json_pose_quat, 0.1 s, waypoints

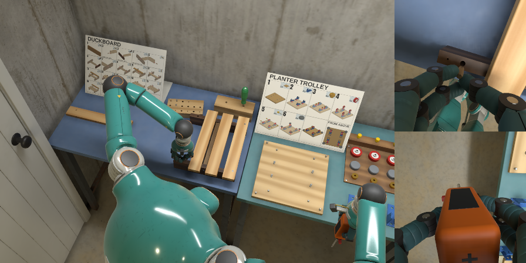R 423 -390 282, -2 1 -100, 83 56 -1, 35, tips 0 -23 143, 12 29 147, -12 29 147. L 291 274 102, -1 11 -99, 69 -72 -8, 0, tips 0 7 146, 12 -10 147, -12 -2 146. Base. Camera -251 -398 1483, 40 43 -81, 72 -69 -1
{"right": {"position": [0.423, -0.390, 0.282], "rotation": [0.009, -0.468, -0.884, 0.001], "gripper": 0.035, "thumb": [0.000, -0.023, 0.143], "index": [0.012, 0.029, 0.147], "middle": [-0.012, 0.029, 0.147]}, "left": {"position": [0.291, 0.274, 0.102], "rotation": [0.051, -0.927, -0.371, -0.018], "gripper": 0.000, "thumb": [0.000, 0.007, 0.146], "index": [0.012, -0.010, 0.147], "middle": [-0.012, -0.002, 0.146]}, "base": [0.000, 0.000, 0.000]}

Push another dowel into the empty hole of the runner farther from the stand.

{"right": {"rotation": [0.010, -0.469, -0.883, 0.002], "gripper": 0.021, "thumb": [0.000, 0.011, 0.125], "index": [0.012, -0.003, 0.136], "middle": [-0.012, -0.004, 0.135]}, "left": {"position": [0.294, 0.276, 0.099], "rotation": [0.052, -0.927, -0.371, -0.020], "thumb": [0.000, 0.002, 0.142], "index": [0.012, -0.003, 0.144], "middle": [-0.012, 0.001, 0.144]}, "base": [0.000, 0.000, -0.001]}
